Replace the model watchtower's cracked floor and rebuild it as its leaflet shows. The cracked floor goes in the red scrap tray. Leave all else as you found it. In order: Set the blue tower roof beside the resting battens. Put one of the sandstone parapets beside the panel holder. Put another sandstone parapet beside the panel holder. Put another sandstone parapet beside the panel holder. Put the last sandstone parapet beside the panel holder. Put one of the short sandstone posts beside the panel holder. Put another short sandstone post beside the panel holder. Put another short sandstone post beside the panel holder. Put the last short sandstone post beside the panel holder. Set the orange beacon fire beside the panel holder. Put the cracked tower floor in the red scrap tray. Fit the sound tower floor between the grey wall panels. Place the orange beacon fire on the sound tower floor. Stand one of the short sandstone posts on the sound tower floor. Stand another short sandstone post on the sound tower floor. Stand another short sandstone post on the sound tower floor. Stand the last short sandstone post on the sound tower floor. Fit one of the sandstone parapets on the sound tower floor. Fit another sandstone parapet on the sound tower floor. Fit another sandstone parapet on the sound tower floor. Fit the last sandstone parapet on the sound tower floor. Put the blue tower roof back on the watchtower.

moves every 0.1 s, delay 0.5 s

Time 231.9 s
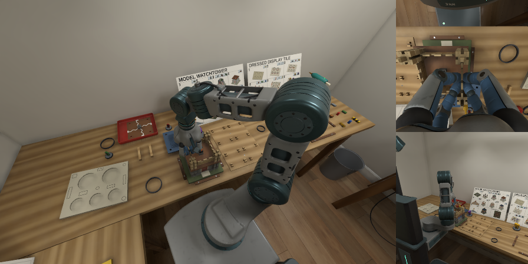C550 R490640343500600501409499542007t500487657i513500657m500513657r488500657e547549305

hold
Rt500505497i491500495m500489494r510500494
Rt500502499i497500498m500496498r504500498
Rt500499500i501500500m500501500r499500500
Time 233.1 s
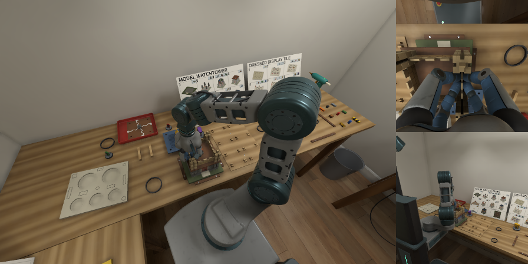C550 R490648342500600501409499542013t500484657i516500657m500516658r484500657e544550307

hold
R500491500
R500481500t500494500i505500500m500505500r495500500
R499470502500496500500
R498464505500490499500t500496500
R494463513500485499500
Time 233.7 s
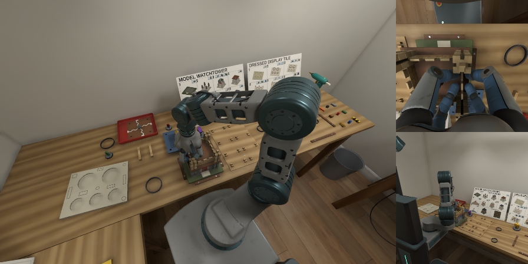C550 R490648342500600501409499542026t500478658i522500658m500522657r478500657e544550307

R489468523499483500500
R484481533499482500500
R482494539500481499500
R480504541501481499500
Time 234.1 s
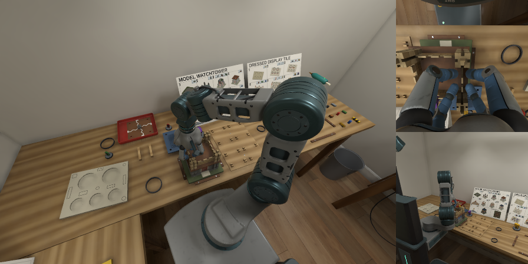C550 R490641343499600501409499540033t500474658i526500658m500526657r475500657e547549306

R480511540501481500500
R482516539501481500500e472513527
R483519538501481500500
R484522534501482500500
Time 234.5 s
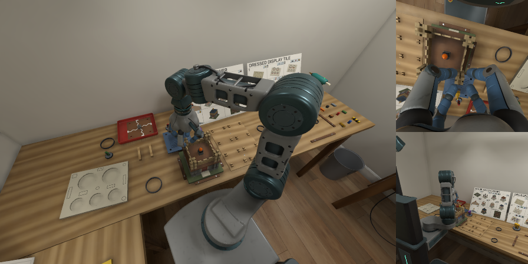C550 R486628352499600500402499518036t500473658i527500658m500527657r473500657e544549310

R485524530501484501500
R491521519501489501500
R497516508501494501500
R499510502
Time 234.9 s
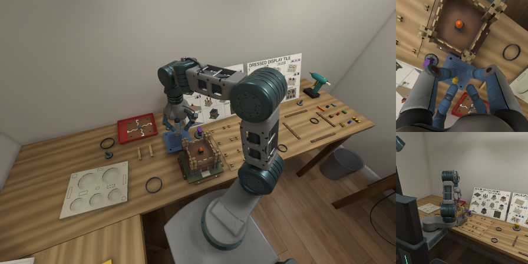C550 R479631368500600500400500490036t500473658i527500658m500527657r473500657e532553322

R499505501
hold
R500501500
hold
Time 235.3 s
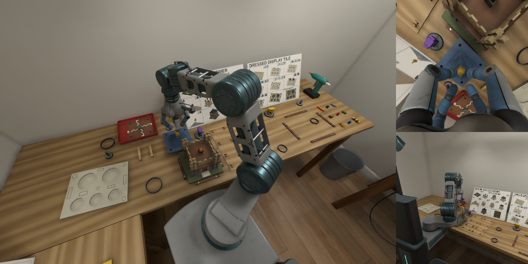C550 R473640380500600500405500468036t500473658i527500658m500527657r473500657e524559332

hold
R500509500500500499500
R499520501t500506500i494500500m500495500r505500500
R499528501
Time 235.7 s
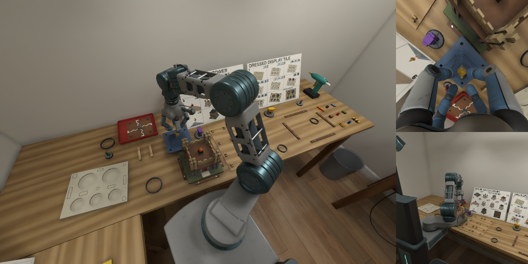C550 R473643381500600500406500466036t500473658i527500658m500527657r473500657e523559333

R500530500t500506500i494500500m500495500
R501525499t500506500i494500500m500495500r505500500
R500519500t500506500i494500500m500495500r505500500
R500510500t500506500i494500500m500495500r505500500
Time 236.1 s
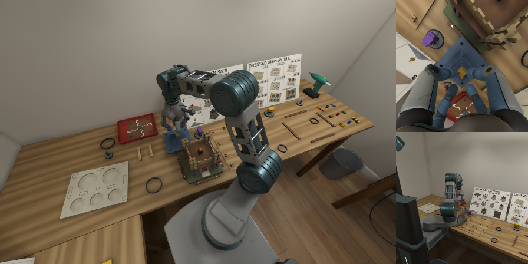C550 R473645381500600500406500466036t500473658i527500658m500527657r473500657e523559333

Rt500501499i499500499m500499500r502500500
Rt500506496i491500495m500492496r507500496
Rt500511494i483500491m500484492r515500492
Rt500515492i478500487m500478488r521500488
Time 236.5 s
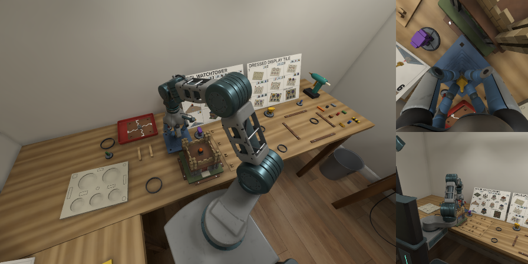C550 R473656381501600500406501466023t500480658i521500658m500522657r478500657e520562335

R500500500t500513494i481500490m500482490r517500491
R500498500t500510495i485500492m500486492r514500493
R500491500
R500481500t500511495i484500492m500484492r515500493
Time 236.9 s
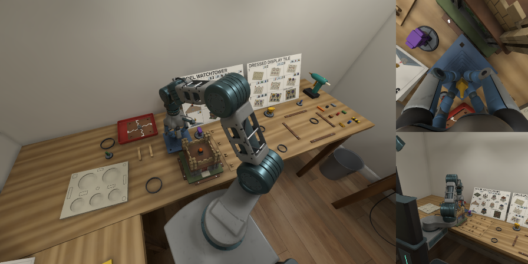C550 R473659381500600500406500466018t500482658i518500658m500520658r481500658e520563336

R499470500t500512494i482500490m500482491r517500491
R500462500t500513493i480500489m500480489r519500490e508494493
R502453498t500514493i479500488m500479489r520500489
R505448495
R507447492
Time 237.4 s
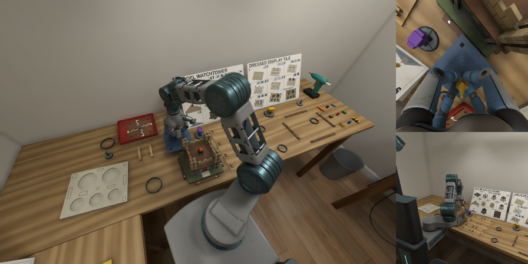C550 R473657381500600500406500466017t500483657i517500657m500519657r482500657e520563335

R511449487
R518453480
R524459474
R530469469499499500500
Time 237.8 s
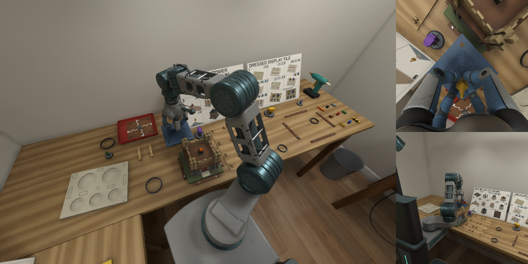C550 R473639380500600500406500466016t500484657i517500657m500519657r482500657e523559332

R533479464
R536490461
R536499460
R534509464
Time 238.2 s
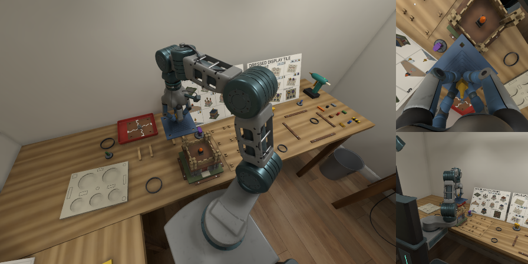C550 R479619374500600501406500466016t500484657i517500657m500519657r482500657e530553325

R529515469
R519517480
R509515490
R502509498
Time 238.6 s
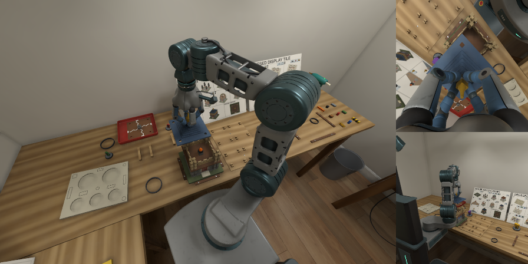C550 R493612359500600501406500466016t500484657i517500657m500519657r482500657e545549312

hold
R500499500
hold
R500500500
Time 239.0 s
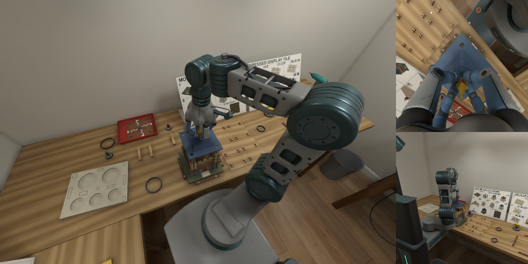C550 R503618348500600500406500466016t500484657i517500657m500519657r482500657e557548300

R500503500
R500507500
R500508499
R500508499
R500509500
R500509500
